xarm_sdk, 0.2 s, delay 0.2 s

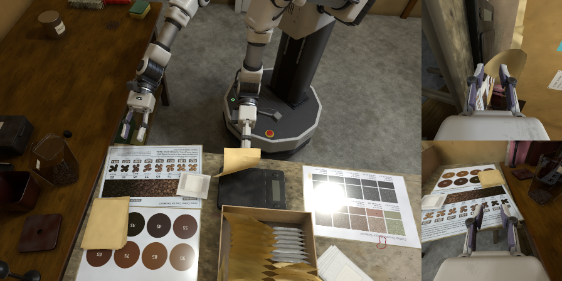R 848 116 62, 72 62 -31, 65 -76 0, 36. L 617 371 59, 66 71 -24, 17 17 97, 32. Camera 964 652 787, -34 -43 -84, -79 62 0
right.set_servo_cartesian([847.6, 116.4, 62.5, 179.5, -72.1, 41.2])
right.set_gripper_position(321)
left.set_servo_cartesian([617.1, 371.0, 59.3, 104.0, -0.7, 136.9])
left.set_gripper_position(287)

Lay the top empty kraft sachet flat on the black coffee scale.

right.set_servo_cartesian([847.2, 116.2, 62.7, 179.5, -72.1, 41.2])
left.set_servo_cartesian([623.7, 360.6, 116.1, 101.3, -0.7, 137.7])
left.set_gripper_position(248)
